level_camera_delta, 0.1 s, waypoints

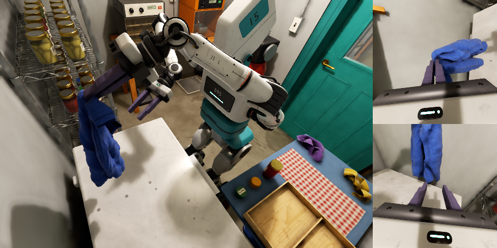R -167 512 517, -59 38 -71, -77 0 64, 51. L -216 291 350, -79 51 -33, 40 85 35, 5. Base. Camera 1646, 6 73 68, 100 -9 0

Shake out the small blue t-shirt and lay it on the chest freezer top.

R500500500500500500500 L500499500500500500495 B500500500
